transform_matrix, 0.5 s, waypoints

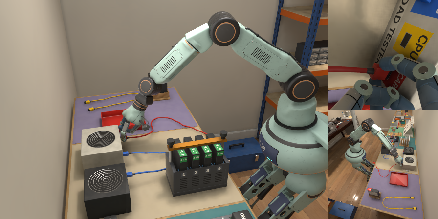R 653 -124 57, 51 2 -86, 86 -11 51, 25, tips 0 28 102, 18 -8 141, -12 -7 138. Base. Camera 688 898 757, -18 -85 -49, -98 22 -2
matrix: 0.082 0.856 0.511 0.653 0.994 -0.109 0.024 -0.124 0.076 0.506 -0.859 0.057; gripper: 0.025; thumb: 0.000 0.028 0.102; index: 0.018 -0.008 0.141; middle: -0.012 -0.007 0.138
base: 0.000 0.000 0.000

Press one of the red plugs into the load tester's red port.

matrix: 0.082 0.855 0.512 0.659 0.994 -0.109 0.023 -0.127 0.076 0.507 -0.859 0.055; gripper: 0.010; index: -0.004 -0.003 0.134; middle: 0.012 -0.007 0.123
base: 0.000 0.001 0.001
